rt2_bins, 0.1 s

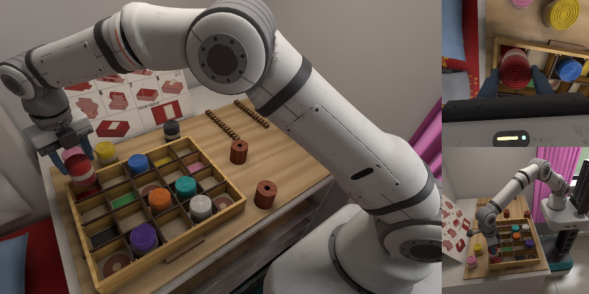R 589 435 153, 0 0 -100, 25 -97 0, 53. Base. Camera 75 399 593, 58 -44 -68, -57 -82 5

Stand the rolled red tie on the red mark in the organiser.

0 127 130 127 128 128 128 156 128 128 128
